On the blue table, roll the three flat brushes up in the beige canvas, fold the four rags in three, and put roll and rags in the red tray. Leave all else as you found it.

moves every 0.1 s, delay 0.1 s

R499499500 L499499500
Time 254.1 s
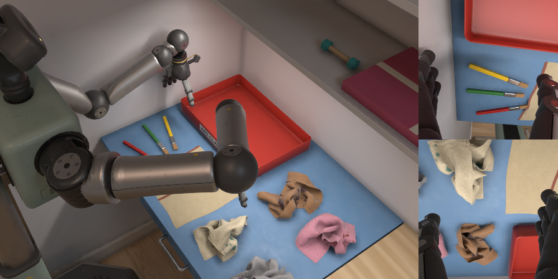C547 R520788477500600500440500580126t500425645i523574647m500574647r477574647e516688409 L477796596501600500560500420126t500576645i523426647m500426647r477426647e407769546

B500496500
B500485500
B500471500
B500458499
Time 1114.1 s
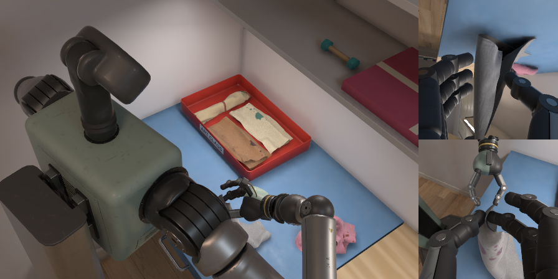C547 R515768448428550548547485587000t500489645i523530647m500505643r477530647e559735340 L487805466568562461549500587040t500530645i523472647m500472647r477472647e371733520

R499500500 L499499500
R498502501 L498499502501500501500
R497504502 L497499505501501502500
R495506504 L497499509502503503500
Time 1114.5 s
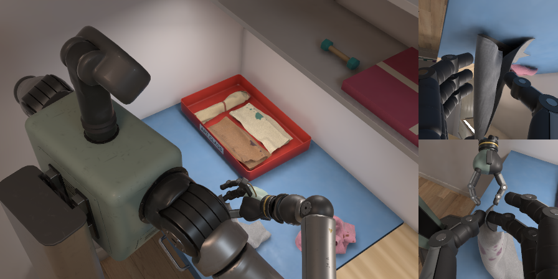C547 R515769449428550548547485587000t500489645i523530647m500505643r477530647e559736340 L486805467567563461550500587040t500530645i523472647m500472647r477472647e371732520

R494507507 L496499512503504503500
R493506508 L495499512503503503500
R493503508 L495499511502503503500
R491501508 L495499509502503503500
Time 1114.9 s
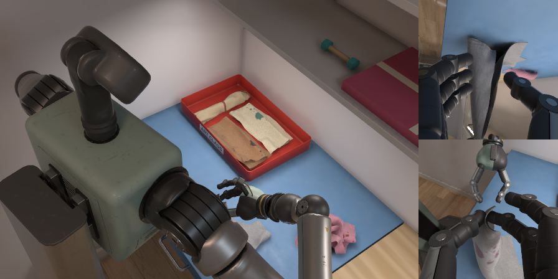C547 R512771452428550548547485587000t500489645i523530647m500505643r477530647e558740344 L484805472562568460554500584040t500530645i523472647m500472647r477472647e372729523

R491501509 L495500509502502503500
R490501509 L495501508501502503500
R491500509 L495501508501502502500
R491500510 L495501508502502502500
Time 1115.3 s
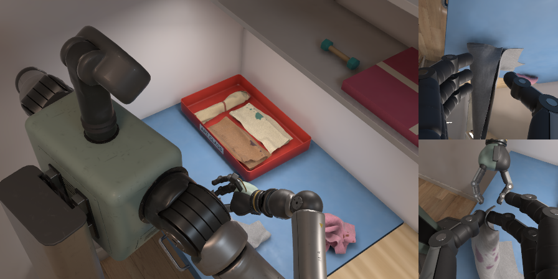C547 R508772456428550548547485587000t500489645i523530647m500505643r477530647e557743348 L482806476558571460557500582040t500530645i523472647m500472647r477472647e372727524

R490500510 L495501508502503502500
R490500509 L496501508502503502500
R491499509 L495501508502503503500
R491499509 L495500508502502503500
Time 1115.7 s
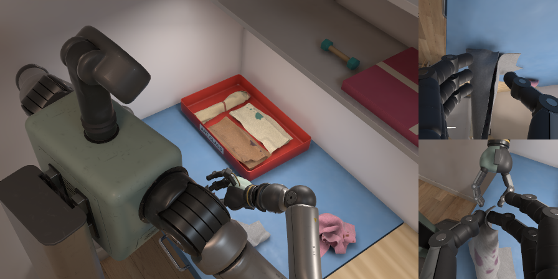C547 R504772461428550547547485587000t500489645i523530647m500505643r477530647e556747353 L480807479553574459561500580040t500530645i523472647m500472647r477472647e373726526

R491499509 L496500508502502502500
R490500509 L495500507502503502500
R490500508 L495500507501503502500
R490499509 L496500508501503502500
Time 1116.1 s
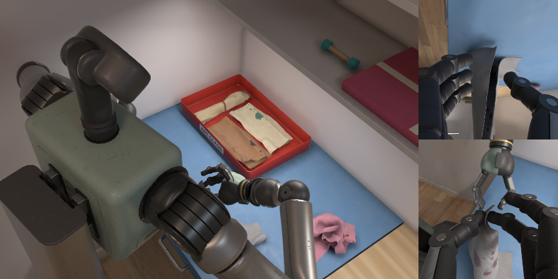C547 R500772465428550547547485587000t500489645i523530647m500505643r477530647e555749358 L478807483550577459564500577040t500530645i523472647m500472647r477472647e373724527

R491499509 L496501507502503502500
R493499507 L497501505
R495499504 L497500503501501501500
hold
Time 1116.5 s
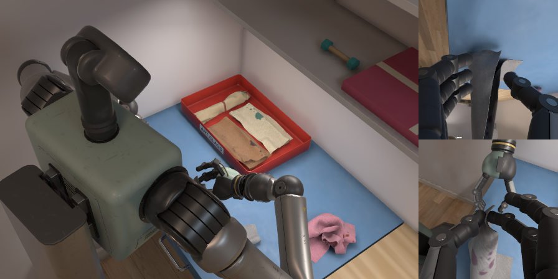C547 R497772468428550547547485587000t500489645i523530647m500505643r477530647e554751362 L477808486547578459566500575040t500530645i523472647m500472647r477472647e374723527

L500499500
R500500499
hold
hold
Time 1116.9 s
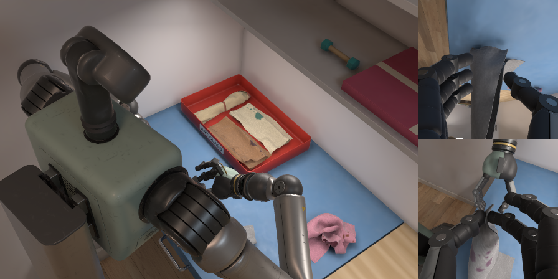C547 R497772469428550547547485587000t500489645i523530647m500505643r477530647e554751362 L477808486546579459566500575040t500530645i523472647m500472647r477472647e374723527

hold
hold
hold
R500499498 L500499498
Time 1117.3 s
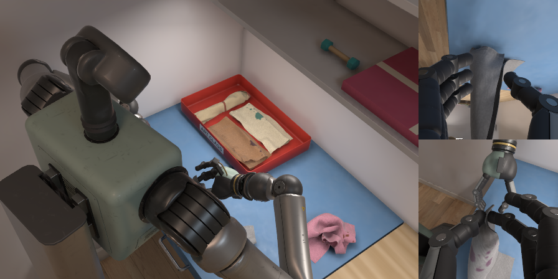C547 R497772469428550547547485587000t500489645i523530647m500505643r477530647e554751362 L477808486546579459566500575040t500530645i523472647m500472647r477472647e374723527

hold
hold
hold
hold
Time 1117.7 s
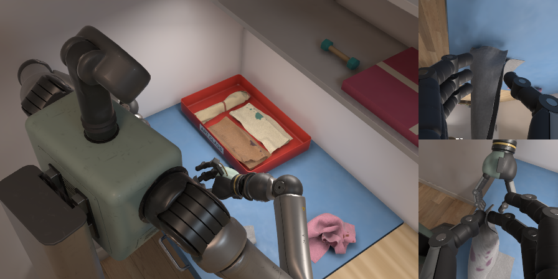C547 R497772468428550547547485587000t500489645i523530647m500505643r477530647e554751362 L477808486546579459566500575040t500530645i523472647m500472647r477472647e374723527

hold
hold
hold
L502501502500503500500t500502500i500497500m500498500r500497500
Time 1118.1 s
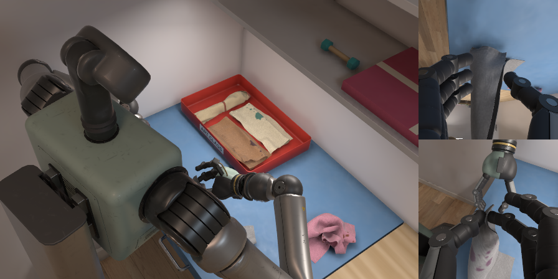C547 R497772468428550547547485587000t500489645i523530647m500505643r477530647e554751362 L477808486546579459566500575040t500530645i523472647m500472647r477472647e374723527

L505502505499506499500t500506500i500494500m500494500r500494500
L509503508498509498500t500509500i500491500m500491500r500491500
L511504509497511498500t500508500i500492500m500492500
L511505510497512498500r500495500e524505507
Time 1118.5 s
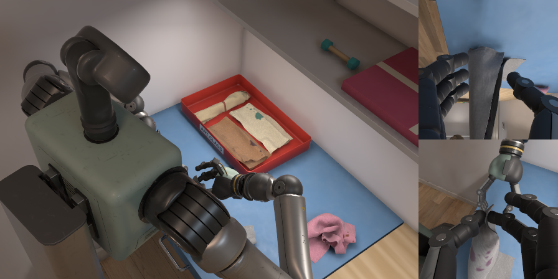C547 R497772468428550547547485587000t500489645i523530647m500505643r477530647e554751362 L480809489543576451575500566055t500537645i523465647m500464647r477464647e380726529

L510506509497512498500
L509506507497512498500
L507506504497512498500
L505506502497511498500
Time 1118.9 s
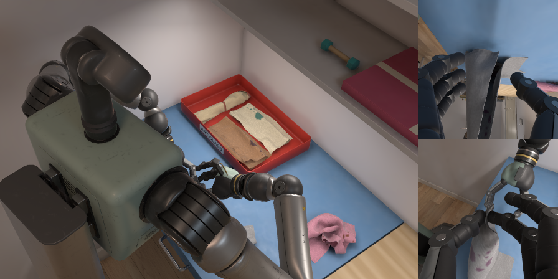C547 R497772468428550547547485587000t500489645i523530647m500505643r477530647e554751362 L484812493535573441586500551059t500539645i523462647m500462647r477462647e390728532

L504507501497511498500
L505508497498510499500
L507510491498509499500
L509511487498509499500
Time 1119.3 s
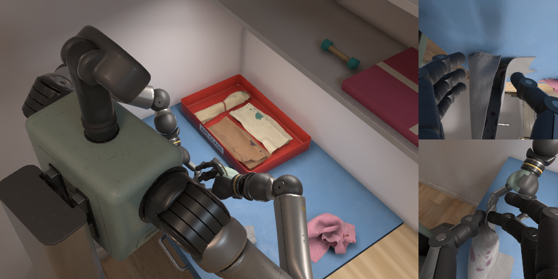C547 R497772468428550547547485587000t500489645i523530647m500505643r477530647e554751362 L486816491527569433593500538059t500539645i523462647m500462647r477462647e400731532

L510512484497509499500
L511511485497509499500
L511510486498509499500
L508507489498508500500
